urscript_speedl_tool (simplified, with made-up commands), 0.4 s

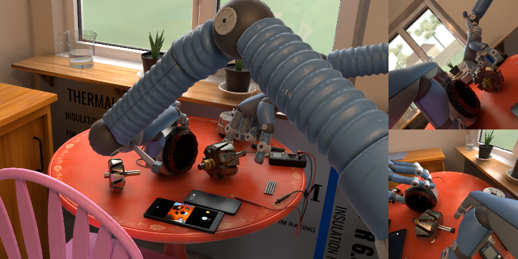R 172 613 1283, -28 85 -44, -60 21 77, 72, tips 26 8 198, 27 142 200, 10 70 119, -18 65 107. L -48 585 1243, 15 78 61, -41 61 -67, 127, tips 26 -3 198, 37 -162 200, 7 -150 199, -22 -151 194. Camera 671, 2 39 92, 100 -5 0

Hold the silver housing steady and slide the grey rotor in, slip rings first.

right: speedl(in_tool([0.010, -0.002, 0.017, -0.09, -0.06, -0.01]), a=5)
right: rq_move(135)
right: set_thumb([0.000, 0.000, 0.000])
right: set_index([0.000, 0.000, 0.000])
right: set_middle([0.000, 0.000, 0.000])
right: set_ring([0.000, 0.000, 0.000])
left: speedl(in_tool([0.000, 0.000, 0.000, 0.00, 0.00, 0.00]), a=5)
left: rq_move(68)
left: set_thumb([0.000, 0.000, 0.000])
left: set_index([0.000, 0.000, 0.000])
left: set_middle([0.000, 0.000, 0.000])
left: set_ring([0.000, 0.000, 0.000])
